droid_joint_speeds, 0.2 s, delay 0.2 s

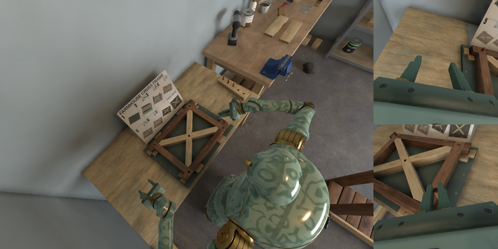R joints -17 71 16 134 -125 47 -9, 444 -293 971, 67 46 -59, 57 -82 0, 10. L joints 30 66 -27 134 51 -81 -101, 516 318 997, 82 0 -58, 1 -100 0, 60. Torso joints 301. Base. Camera 247 231 1912, 31 -32 -89, -79 -62 -5

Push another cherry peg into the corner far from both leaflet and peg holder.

[1.42, -0.57, -1.28, 0.08, -0.31, 0.72, -0.34, 1.00, 0.00, 0.00, 0.00, 0.00, 0.00, 0.00, 0.00, 0.46, 0.000, 0.000, 0.000, 0.00]
